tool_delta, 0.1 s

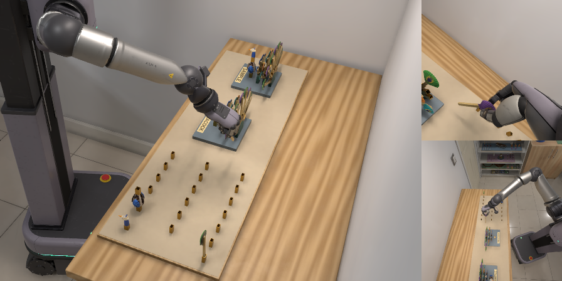R 94 857 990, 8 97 22, 92 1 -39, 1, tips 13 29 104, 13 47 105, 6 38 53, -9 35 48. Base. Camera 1015, 4 67 74, 100 -6 0

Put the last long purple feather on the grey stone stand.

R544487513500511500499t501511496i502490497m500500500r500499501 B500500500
